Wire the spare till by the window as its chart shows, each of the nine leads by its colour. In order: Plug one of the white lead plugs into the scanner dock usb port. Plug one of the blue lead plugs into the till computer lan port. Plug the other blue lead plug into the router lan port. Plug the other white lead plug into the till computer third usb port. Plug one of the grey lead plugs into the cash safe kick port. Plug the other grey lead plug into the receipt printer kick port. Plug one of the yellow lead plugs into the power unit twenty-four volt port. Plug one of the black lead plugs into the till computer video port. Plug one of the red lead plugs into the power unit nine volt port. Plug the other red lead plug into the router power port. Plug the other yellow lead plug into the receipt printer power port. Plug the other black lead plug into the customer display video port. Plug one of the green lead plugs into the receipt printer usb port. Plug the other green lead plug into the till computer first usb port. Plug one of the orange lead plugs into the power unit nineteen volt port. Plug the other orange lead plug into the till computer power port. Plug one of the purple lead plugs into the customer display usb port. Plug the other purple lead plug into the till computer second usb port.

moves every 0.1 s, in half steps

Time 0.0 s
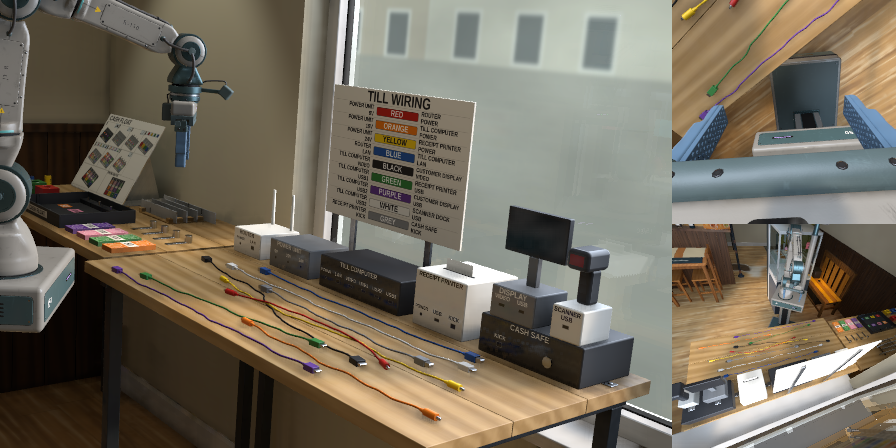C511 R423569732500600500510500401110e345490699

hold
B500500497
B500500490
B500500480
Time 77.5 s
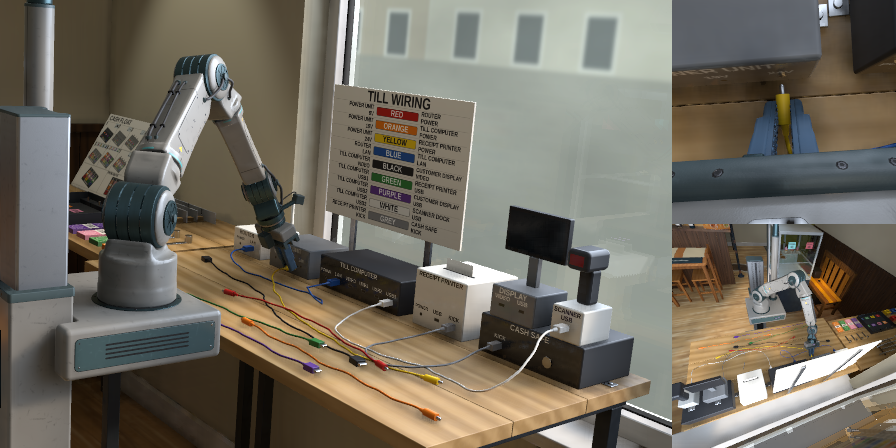C511 R482640805536588530563500423011e432526735

R508502506
R508502506
R508502506
R508502508
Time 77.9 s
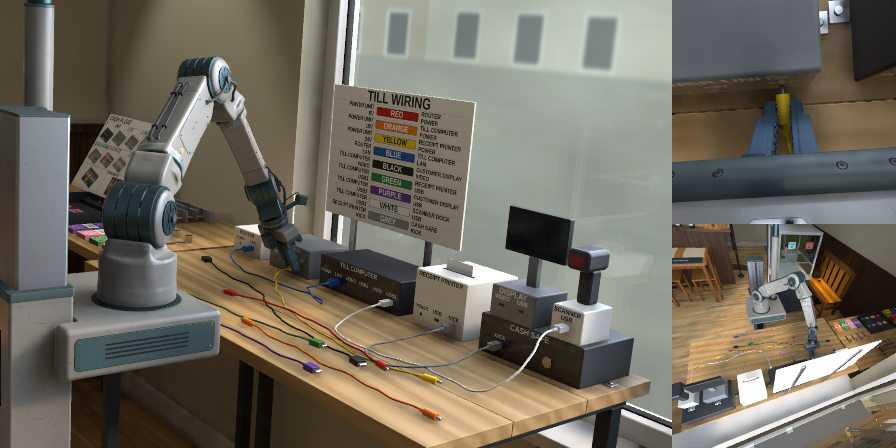C511 R484641806536589529563500423011e433527735

R513500509
R517500513
R521500517
R519500515
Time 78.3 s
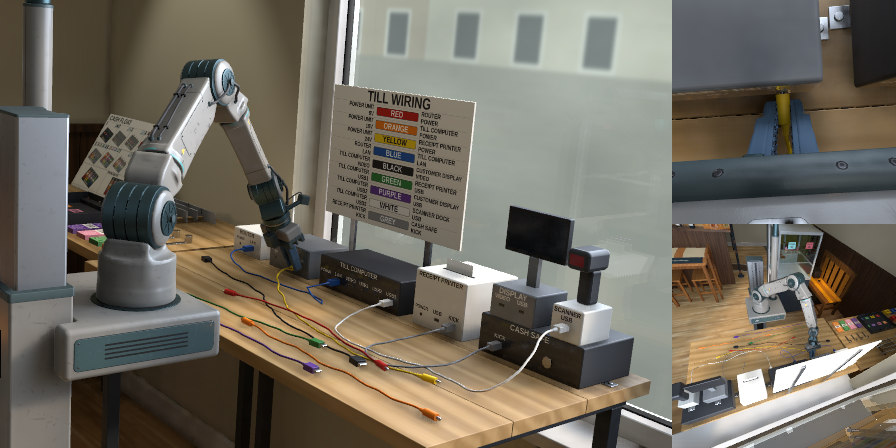C511 R485641808535589529563500423011e436528736

hold
hold
hold
R508500508
R504500504
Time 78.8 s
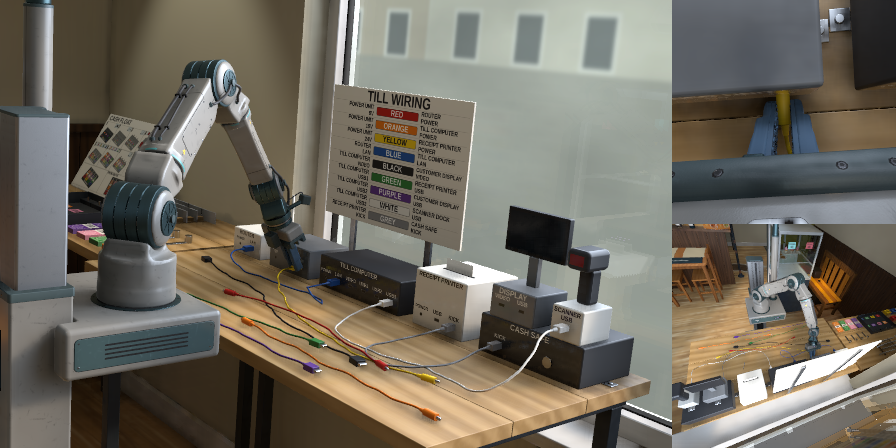C511 R485641808535589529563500423011e436528735

R500498500
R496498496
hold
hold
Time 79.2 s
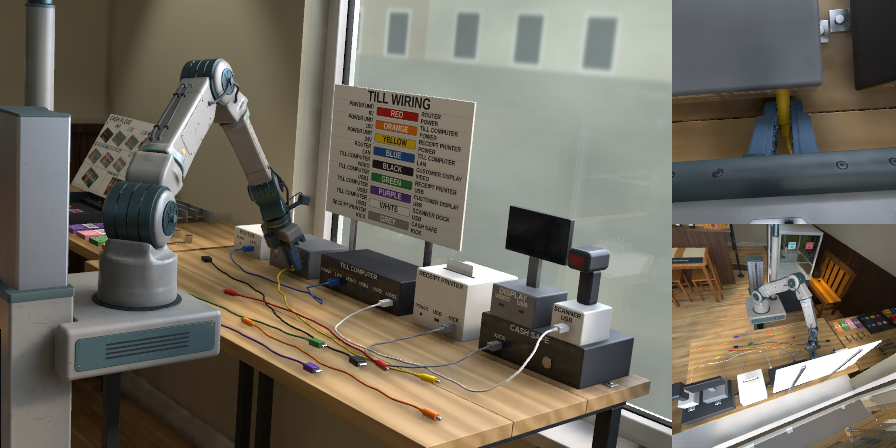C511 R485641808536588530564500423011e434527736

R498498496500500500514
hold
hold
hold
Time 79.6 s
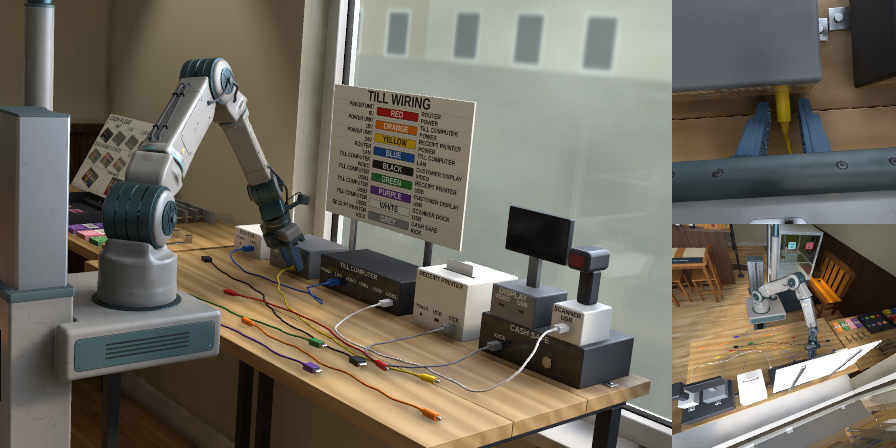C511 R485640807536588530564500423025e434527735

R500498500
R496484496
R486468497500496500500
R459462510500478500500
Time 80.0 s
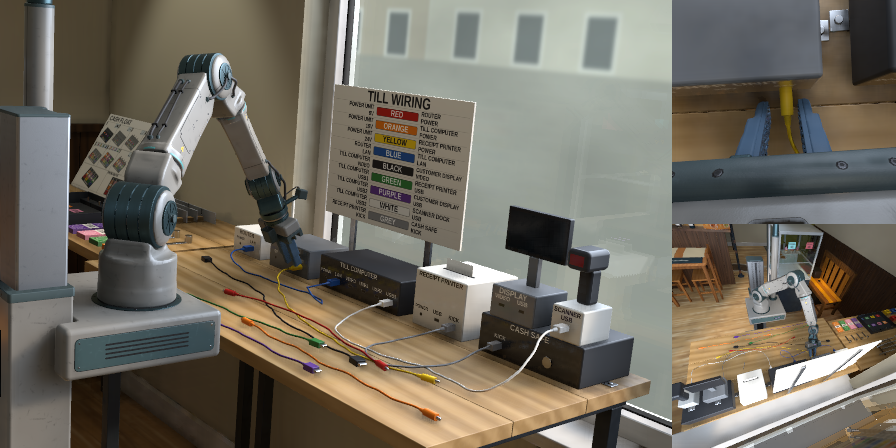C511 R482636807535588531566500425025e433524733

R433466526500458500510
R422476535500448500500
R422486539500446500500
R424494536498446502500
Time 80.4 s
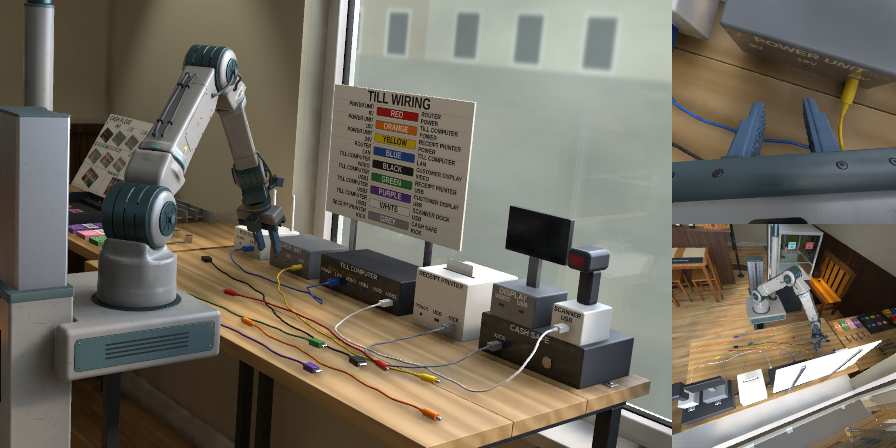C511 R466632814521588542589500455035e437520728

R426498536498446502500
R428500534500446502500
R428500534500448502500
R430502532500448500500
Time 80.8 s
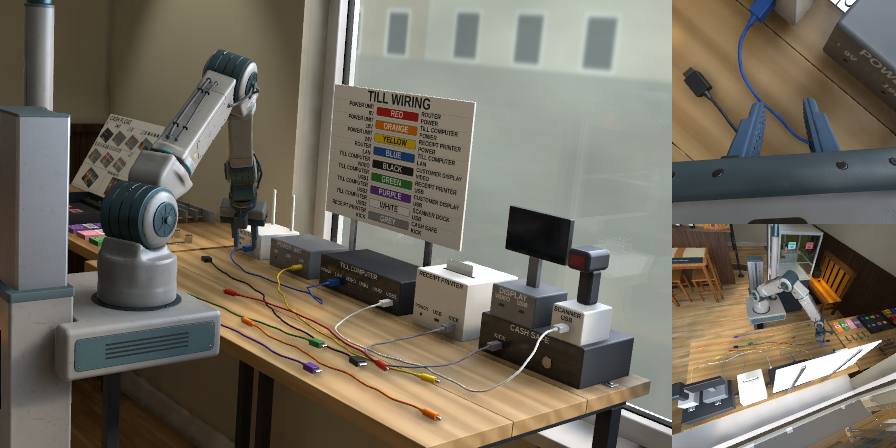C511 R450631822503589545600500494035e447523727

R428502532500446500500
R426504532500446502500
R430504532500448502500
R437508528500456500500
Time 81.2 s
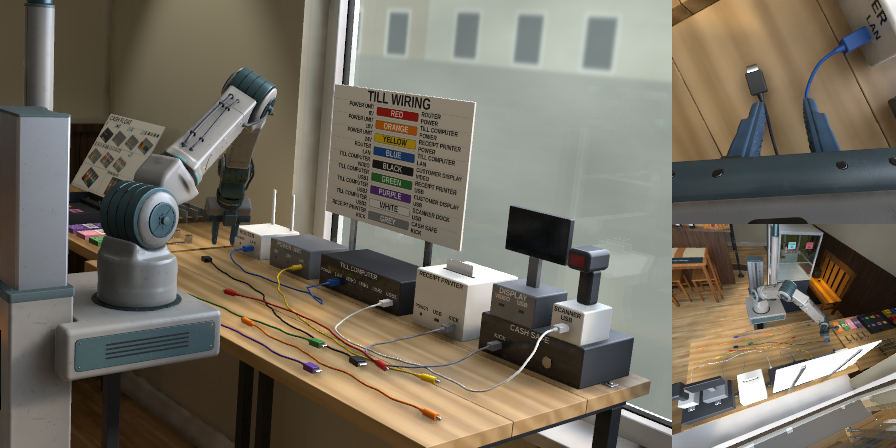C511 R434632829485589543594500533035e457532730

R443514523502466500500
R453518519502476502500
R467518514500484502500
R484510507
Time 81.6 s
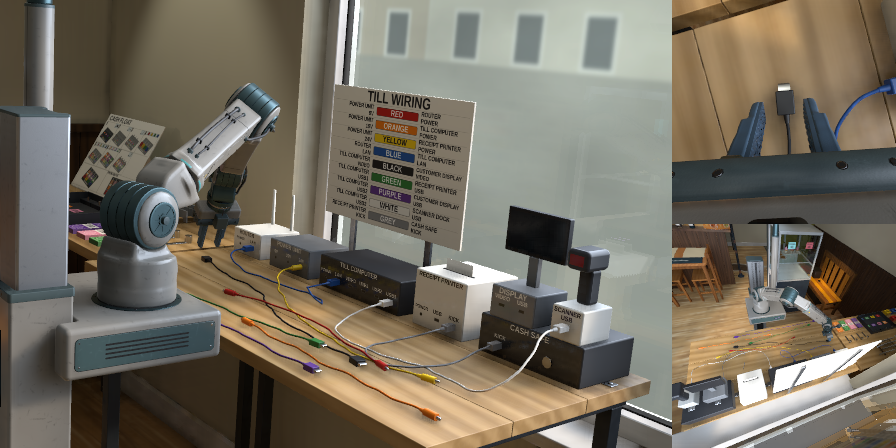C511 R426636832478589540588500548035e459540735

R494502502500498500500
hold
hold
R500512502500500500495
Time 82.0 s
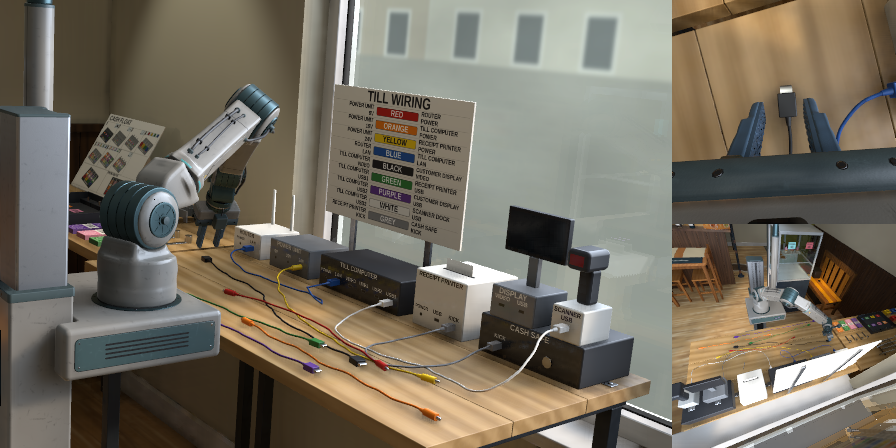C511 R425636833478589540588500548034e458541735

R500524506500498500500
R500534508
R500534508
R500528504
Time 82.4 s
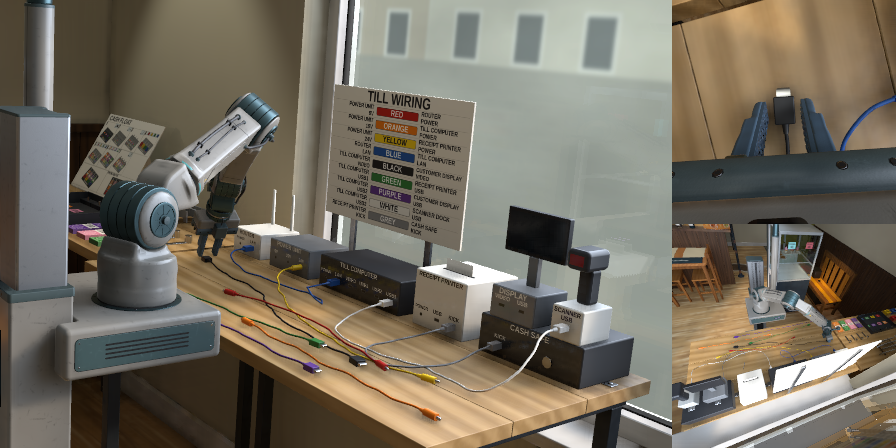C511 R425643834478589539587500549030e458546738

R500522502
R500516500
R500510498
R500504498
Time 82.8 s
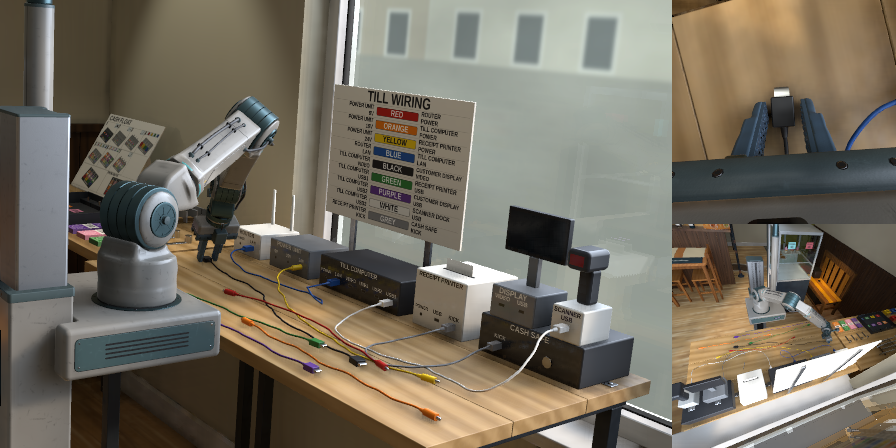C511 R425646834478589540587500549030e458548739

hold
R500502500500498500470
hold
hold
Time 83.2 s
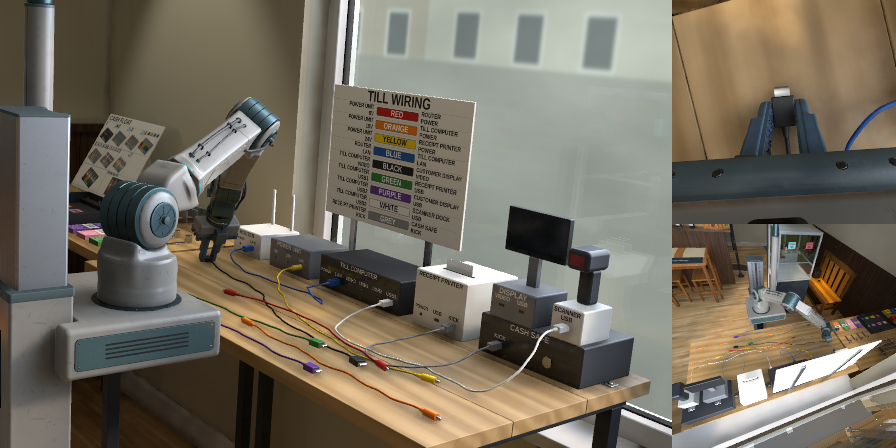C511 R426646834477589540587500550020e459548739

hold
hold
hold
R504484496500506500500
R513464487500514500500
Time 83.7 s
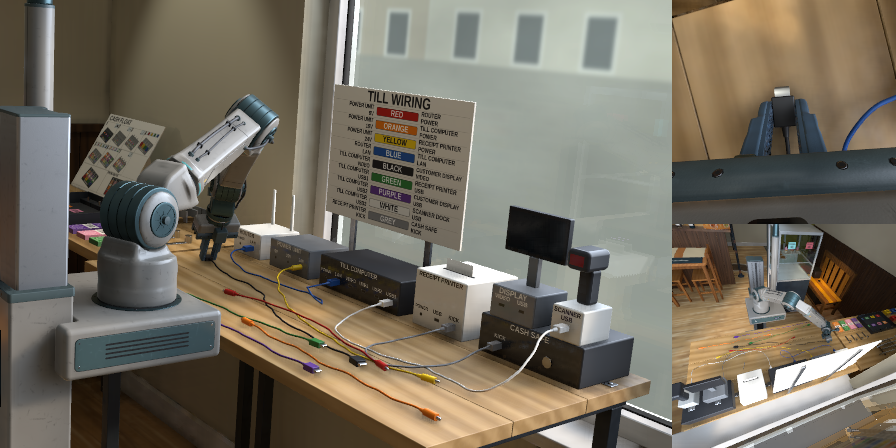C511 R426644834479589540588500547020e458547738

R536446468500526500500
R563446448498536500500
R578464433498540500500
R586486425500540500500
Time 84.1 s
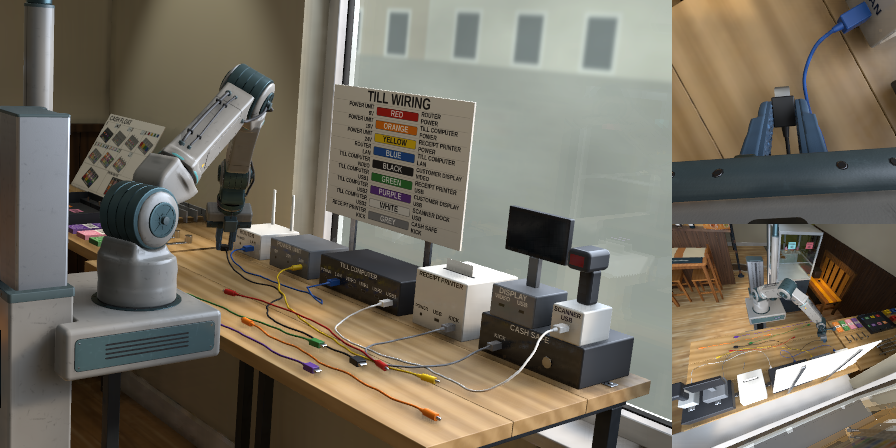C511 R440635822490589544598500522020e456530729

R590496421500540500500
R589498419500540500500
R589498419498540500500
R589498419498540500500
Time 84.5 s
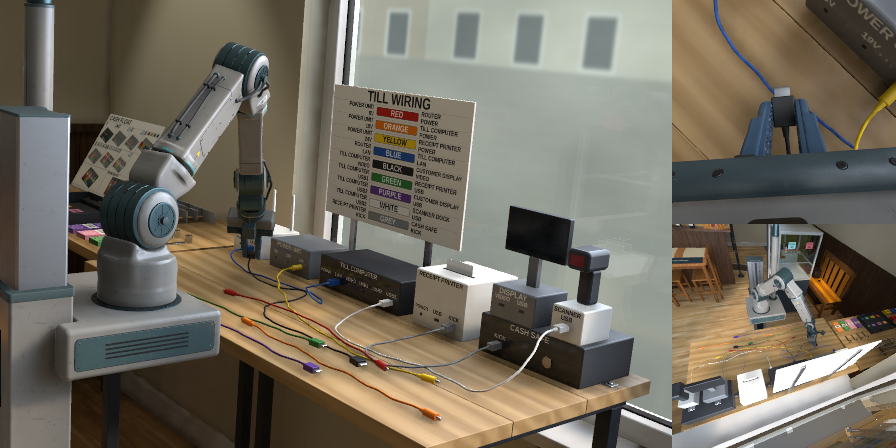C511 R460634805504589546600500492020e453519720

R590498421500540500500
R589498419500540500500
R589498419498542498500
R589498417498542498500
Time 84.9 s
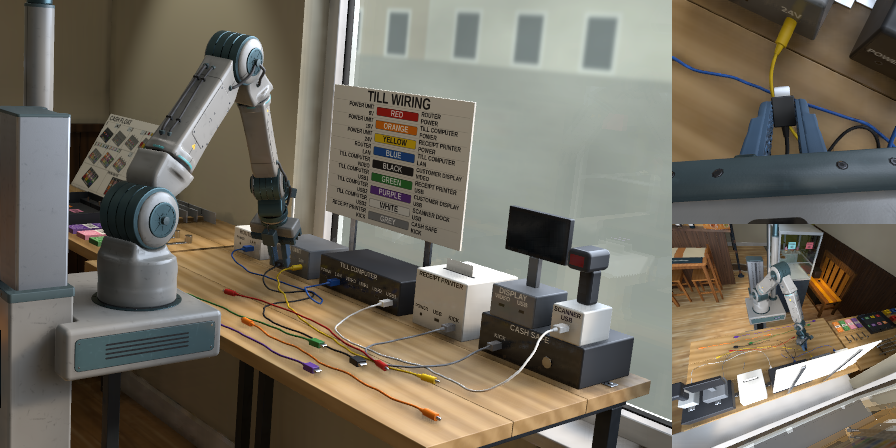C511 R479634787518589542592500461020e450513714

R589498419500540498500
R591498419500540500500
R589502419500540500500
R588504423500540500500
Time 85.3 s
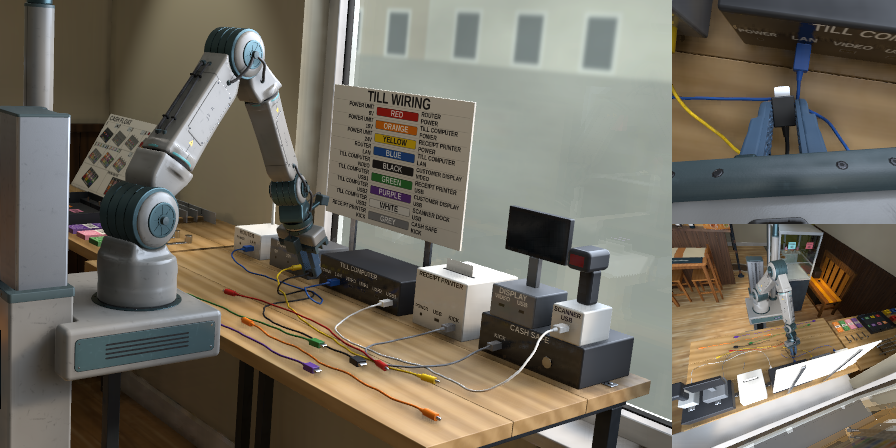C511 R498634769529589536577501436020e451510710

R575514446498534498500
R559526473498526498500
R538530496500516498500
R524526507500510500500
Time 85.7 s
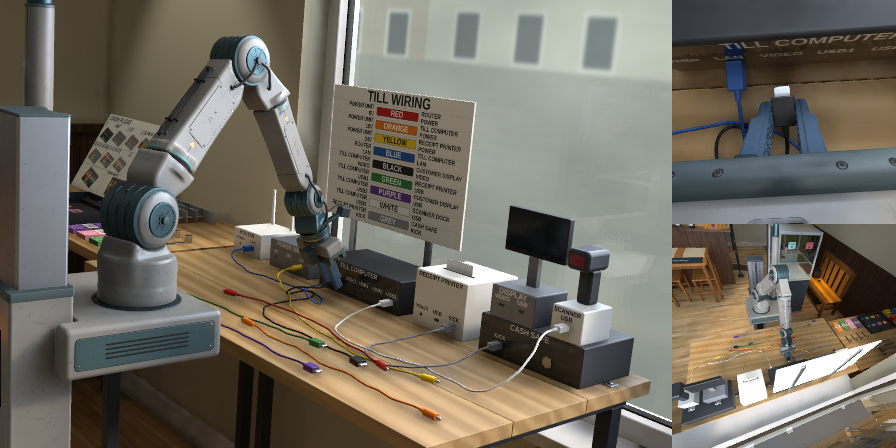C511 R510639764535589530564500423020e453514713

R510516505
hold
hold
hold
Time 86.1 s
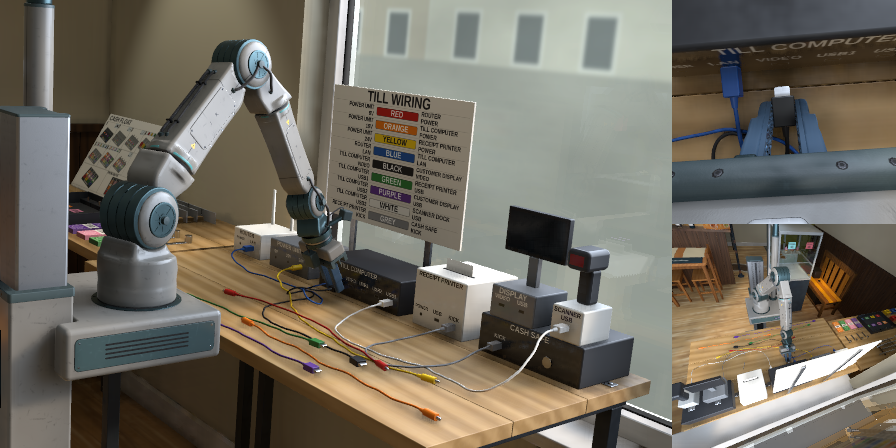C511 R511641765535589529563500423020e454516715

R508500508
R517498513
R517498513
R513498511
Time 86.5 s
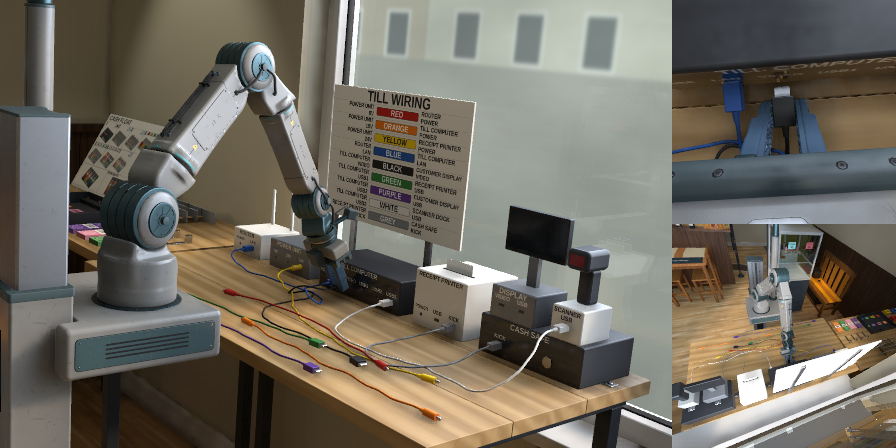C511 R513640767535589529563500423020e456517715

R508500508
R508502506
R508504506
R508502506
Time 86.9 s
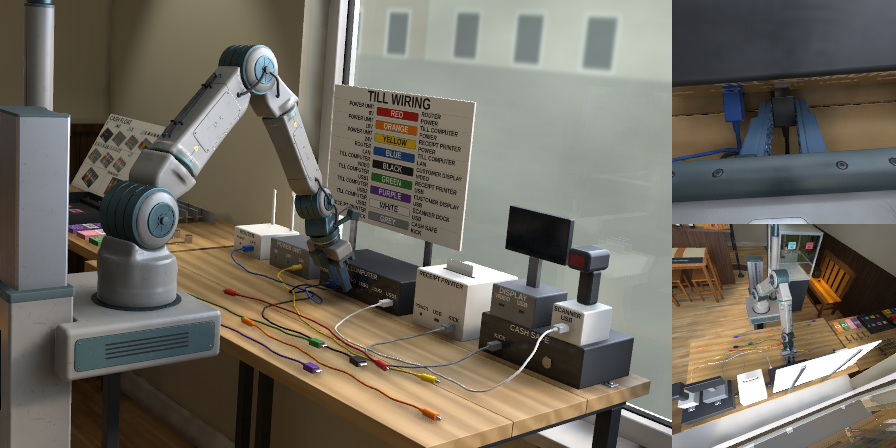C511 R515641768535589529564500423020e457518716

R510500507
R513500511
R519500515
R525500521
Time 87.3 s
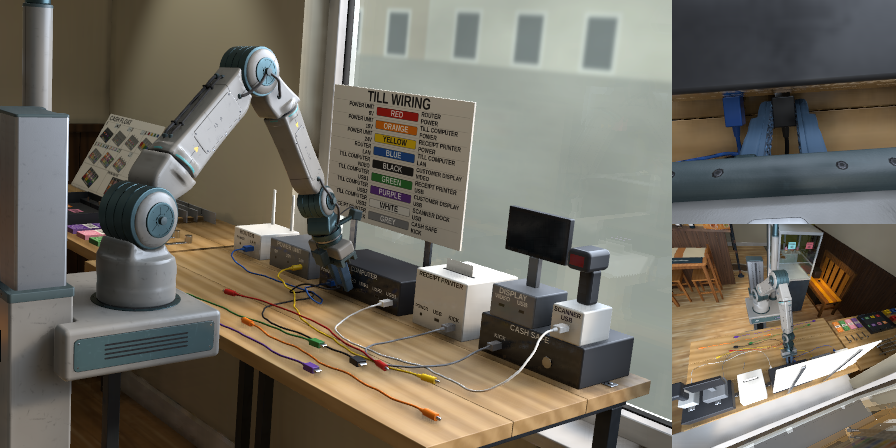C511 R516641770535590528563500423020e458519716

hold
hold
R511500509
R506500506
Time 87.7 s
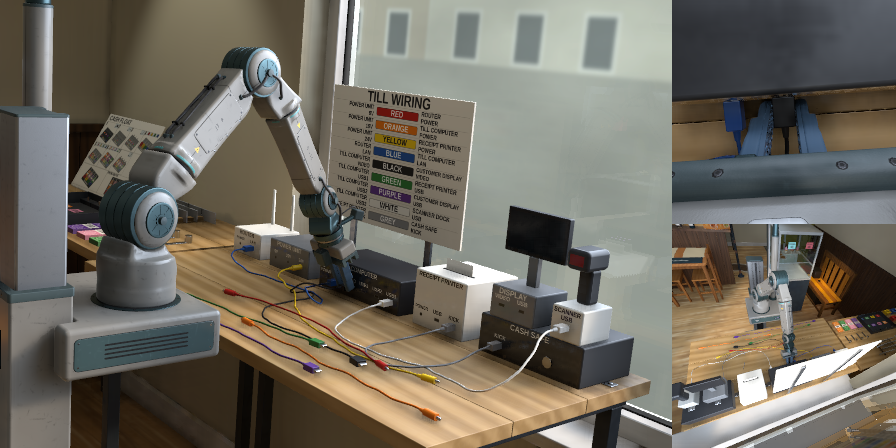C511 R517641770534590528563500423020e459519716

R500500500
R496500498
R496498496502500498500
hold
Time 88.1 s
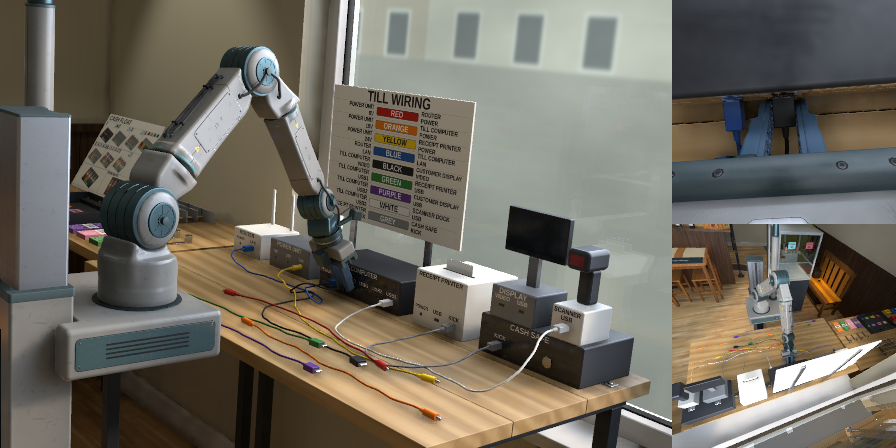C511 R516641770536589529563500423020e458519716

hold
R498498496500500500513
hold
hold
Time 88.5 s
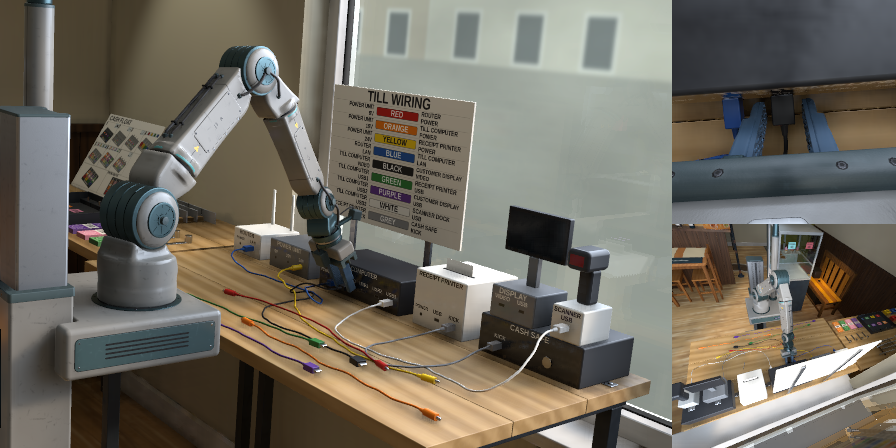C511 R516641769536589529563500423033e458519716

hold
R498492498
R494476494
R496464466500512500500
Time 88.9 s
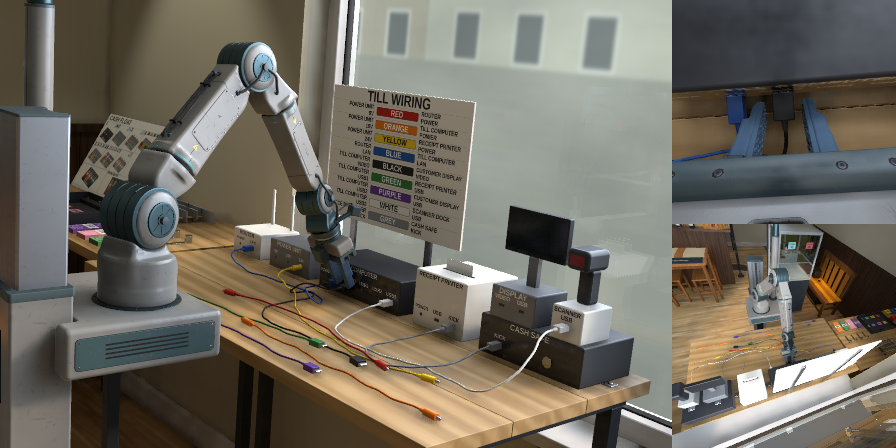C511 R515637768536589529563500422033e456517715

R505464420498532500500
R514472389500548500494
R519482381500554500500
R521488379498554500500
